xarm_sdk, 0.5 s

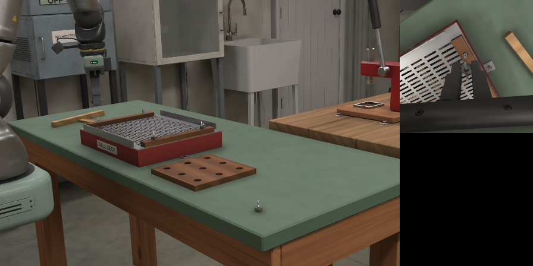R 387 200 112, 0 0 -100, 41 91 0, 13. Base. Camera -276 -1129 369, 58 78 -24, 79 -61 -5
arm.set_servo_cartesian([386.9, 199.7, 112.0, 179.9, 0.1, 155.7])
arm.set_gripper_position(99)
base.move(0.0, 0.0, 0.0)

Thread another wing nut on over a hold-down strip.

arm.set_servo_cartesian([385.2, 198.6, 102.1, 179.9, 0.1, 155.7])
arm.set_gripper_position(3)
